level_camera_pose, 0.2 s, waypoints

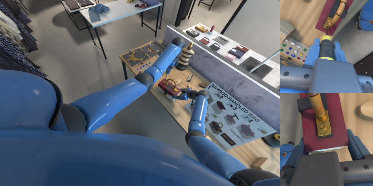R 319 775 443, -50 72 49, 70 0 71, 83. L 220 594 542, 0 100 0, -47 0 -88, 30. Base. Head 18 60. Camera 1719, 0 87 50, 100 0 0
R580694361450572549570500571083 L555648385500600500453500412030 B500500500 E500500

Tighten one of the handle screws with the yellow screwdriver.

R580694361450572549570500571078 L555649385500600500419500442000 E499500
